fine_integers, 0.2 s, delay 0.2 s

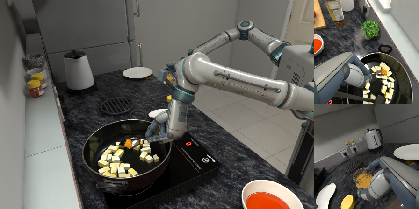R 648 -274 90, 31 82 -49, 94 -33 5, 47, tips 15 14 122, 24 76 123, 6 77 123, -8 29 64, -17 31 56. L 740 382 196, 72 -25 -65, 25 -78 58, 0, tips 16 -42 122, 17 -57 121, 7 -33 71, -7 -29 64, -17 -31 57. Camera 720 883 592, 0 -86 -50, -100 2 -3
64761,-27448,8963,-18674,-13708,-11459,4742,1504,1425,12241,2403,7625,12318,636,7710,12319,-810,2870,6376,-1731,3144,5599,73962,38232,19648,24031,6440,9474,0,1629,-4207,12225,1652,-5697,12123,650,-3270,7069,-750,-2870,6428,-1684,-3059,5688

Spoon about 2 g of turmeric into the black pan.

64740,-29425,8724,-18624,-13640,-11004,3268,1805,4915,11145,2189,5739,12005,541,5809,11749,-868,2905,6296,-1680,3145,5648,74015,38240,19200,21530,8368,8221,28,1726,-5176,11905,1742,-5051,11956,654,-3227,6995,-788,-2915,6396,-1607,-3062,5726
